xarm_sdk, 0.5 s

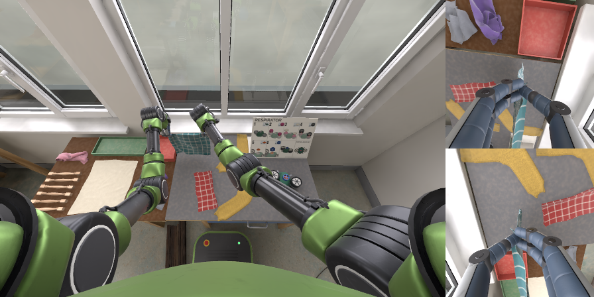R 688 104 1031, -3 0 -100, -100 0 3, 0, tips 0 -9 145, 12 1 146, -12 1 147. L 684 324 1030, -2 0 -100, 100 2 -2, 0, tips 0 7 144, 12 -2 145, -12 -3 146. Base. Head 0 57. Camera 106 2 1778, 54 0 -84, 0 -100 0
right.set_servo_cartesian([687.6, 104.2, 1031.1, 178.3, -0.2, -90.0])
right.set_gripper_position(0)
right.move_thumb(0.0, -8.9, 145.4)
right.move_index(11.5, 0.7, 145.9)
right.move_middle(-11.5, 1.5, 146.8)
left.set_servo_cartesian([684.3, 323.8, 1030.5, -178.7, 0.0, 91.4])
left.set_gripper_position(0)
left.move_thumb(0.0, 7.2, 144.0)
left.move_index(11.5, -2.0, 145.3)
left.move_middle(-11.5, -3.2, 146.0)
base.move(0.0, 0.0, 0.0)
head.move(0.1, 57.2)

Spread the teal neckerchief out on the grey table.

right.set_servo_cartesian([687.6, 104.3, 1031.8, 178.4, -0.2, -90.0])
right.move_thumb(0.0, 13.1, 133.7)
right.move_index(11.5, -14.0, 138.0)
right.move_middle(-11.5, -16.0, 137.7)
left.set_servo_cartesian([684.0, 323.8, 1031.1, -178.7, 0.0, 91.4])
left.set_gripper_position(4)
left.move_thumb(0.0, -10.9, 133.7)
left.move_index(11.5, 11.0, 138.1)
left.move_middle(-11.5, 12.7, 137.4)
base.move(0.0, -0.1, 0.0)
